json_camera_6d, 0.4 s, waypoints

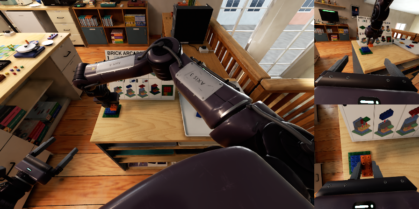R -247 -3 686, 0 29 96, 100 0 0, 30. L -378 166 483, 36 -59 72, 93 29 -23, 110. Base. Head -31 51. Camera 611, 0 -63 -78
{"right": {"position": [-0.247, -0.003, 0.686], "rotation": [-0.006, -0.955, 0.295, 1.000, -0.004, 0.004], "gripper": 0.030}, "left": {"position": [-0.378, 0.166, 0.483], "rotation": [0.073, -0.751, -0.656, 0.930, 0.288, -0.227], "gripper": 0.110}, "base": [0.000, 0.000, 0.000], "head": [-0.534, 0.892]}

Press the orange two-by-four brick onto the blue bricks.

{"right": {"position": [-0.264, 0.007, 0.703], "rotation": [0.001, -0.956, 0.294, 1.000, 0.000, 0.000], "gripper": 0.000}, "left": {"position": [-0.377, 0.166, 0.483], "rotation": [0.074, -0.752, -0.655, 0.930, 0.289, -0.227], "gripper": 0.110}, "base": [0.000, 0.000, 0.000], "head": [-0.532, 0.892]}
